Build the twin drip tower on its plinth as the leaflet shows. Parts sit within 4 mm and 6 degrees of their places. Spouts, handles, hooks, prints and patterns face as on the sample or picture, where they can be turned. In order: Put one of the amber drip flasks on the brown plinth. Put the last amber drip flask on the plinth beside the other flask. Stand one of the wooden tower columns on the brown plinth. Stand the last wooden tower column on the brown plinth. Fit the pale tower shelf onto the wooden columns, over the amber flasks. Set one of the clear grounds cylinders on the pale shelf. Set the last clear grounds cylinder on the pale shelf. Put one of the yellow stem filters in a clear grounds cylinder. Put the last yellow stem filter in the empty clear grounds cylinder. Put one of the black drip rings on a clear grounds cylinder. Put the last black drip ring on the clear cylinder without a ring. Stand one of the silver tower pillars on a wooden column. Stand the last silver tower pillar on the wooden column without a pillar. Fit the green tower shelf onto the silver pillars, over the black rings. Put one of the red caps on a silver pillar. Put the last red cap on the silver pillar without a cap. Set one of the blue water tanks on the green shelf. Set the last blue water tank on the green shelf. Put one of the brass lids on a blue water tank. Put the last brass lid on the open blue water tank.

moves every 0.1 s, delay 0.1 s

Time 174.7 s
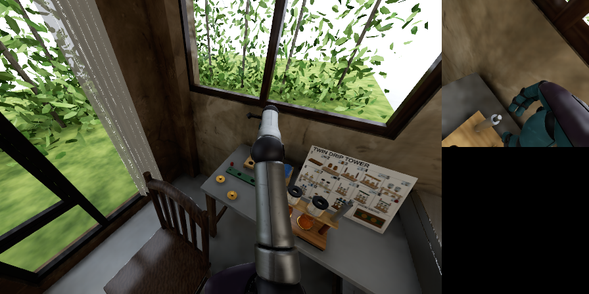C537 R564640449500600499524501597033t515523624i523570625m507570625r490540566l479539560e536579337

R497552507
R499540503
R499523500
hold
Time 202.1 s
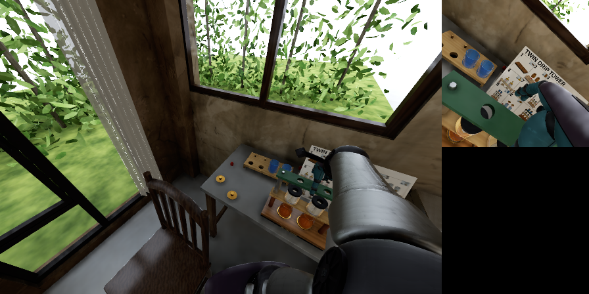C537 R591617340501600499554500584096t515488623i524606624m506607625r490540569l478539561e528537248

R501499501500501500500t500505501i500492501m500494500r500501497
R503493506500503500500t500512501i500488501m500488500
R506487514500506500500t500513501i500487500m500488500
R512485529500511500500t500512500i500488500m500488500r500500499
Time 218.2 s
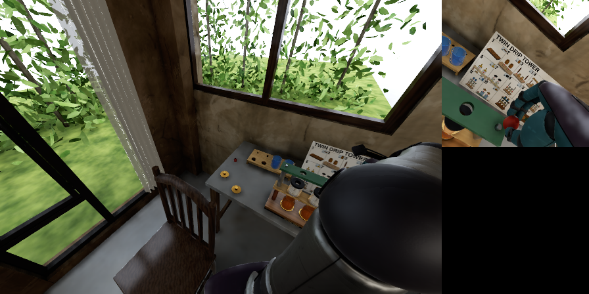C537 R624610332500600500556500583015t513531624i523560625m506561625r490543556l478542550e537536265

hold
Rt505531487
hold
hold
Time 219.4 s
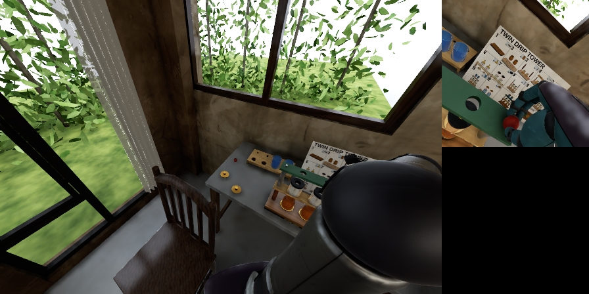C537 R623617332500600501556499583015t514531624i523560625m506561625r490543556l478542550e539536266

hold
hold
R499507499
R499505499
R499503500
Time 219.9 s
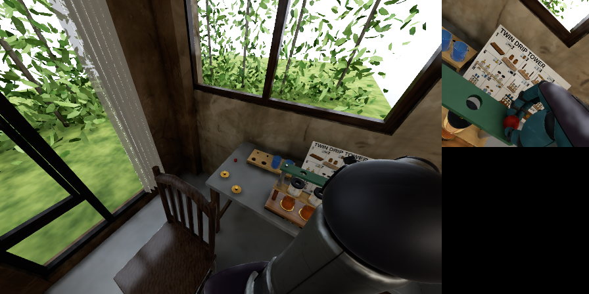C537 R624618332501600501556499583015t514531624i523560625m506561625r490543556l478542550e539536267

R500502500
hold
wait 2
R500502499t502516495i499491497m500492497
R500501499t500499500i500499500m500499500
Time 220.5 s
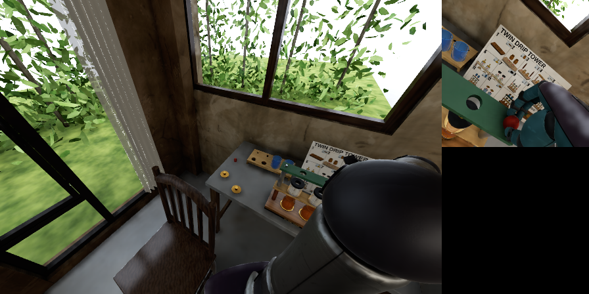C537 R623618332500600501556499583015t514531624i523560625m506561625r490543556l478542550e539536267

Rt500498500i500502500m500502500
R500499499t500496500i499504500m500504500
R500494499t500493500i500510500m500510500r500499502l500499501
R499486500t501492500i500511500m500511500r501496504l501498505
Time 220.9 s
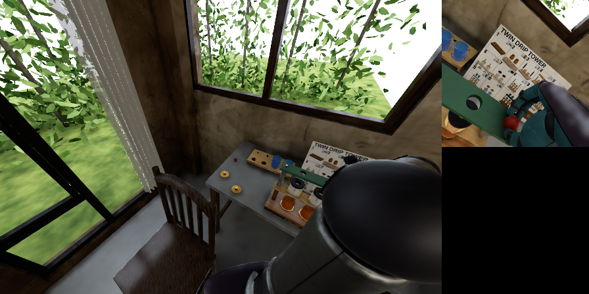C537 R623618332500600500556500583024t514526624i523564625m506565625r490543556l478542551e539536266

R498475503t501496500i500508500m500507500r500499505l500499504
R494468507i500503500m500502500r500499503l501498504
R485469518500499500500r500501505l500499504
R474476531500497500500l501499504
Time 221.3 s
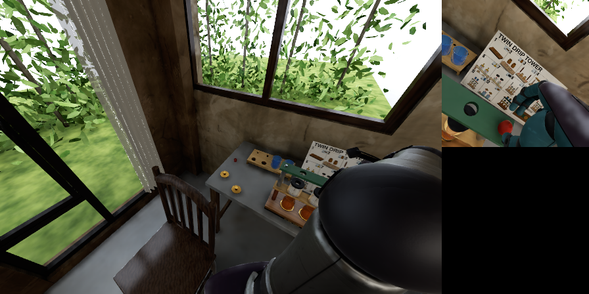C537 R622609335500600500556500583035t515522624i523572625m506572625r490541561l478539556e536536265

R464487543500496500500l500500504
R459497550500495500500r500500502
R457504553500495500500l500500501
R456509553500495500500
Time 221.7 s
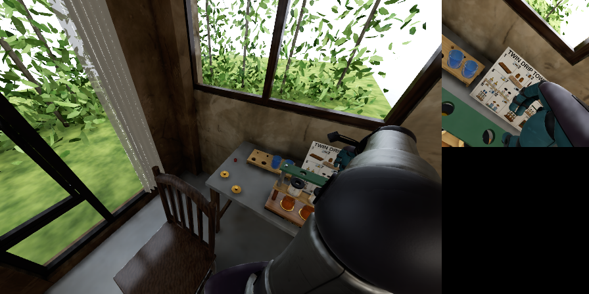C537 R609607350500600500552500586035t515522624i523572625m506572625r490541565l478539560e536536265

R456512553500496500500r500499501
R456515553500496500500
R456516553500496500500
R456517552500495500500
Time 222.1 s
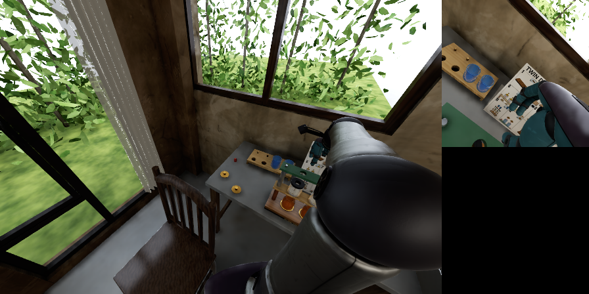C537 R595611368500600499548501588035t515522624i523572625m506572625r490540566l478539560e539537270

R456518552501495500500
R457519552501495500500
R457520552501496500500
R457520551500496500500
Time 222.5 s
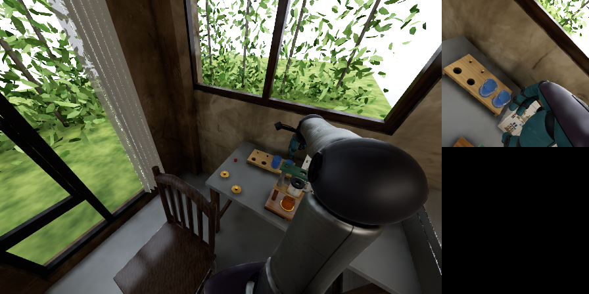C537 R581617386500600500543500590035t515522624i523572625m506572625r490540566l478539560e542538281

R457521551500496501500
R458521550500495501500
R458523550501495500500
R458524550501495500500
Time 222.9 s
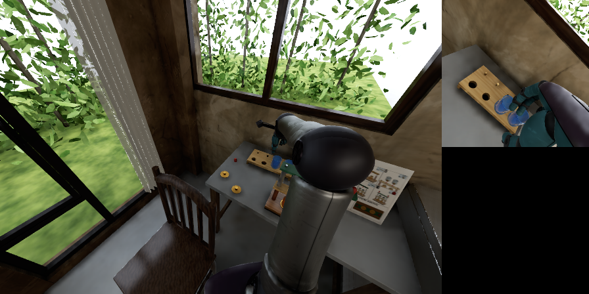C537 R567625403500600499538501593035t515522624i523572625m506572625r490540566l478539560e542543295

R458526549501496500500e495522545
R459527548500496500500
R460530547500496500500
R461531547501496500500
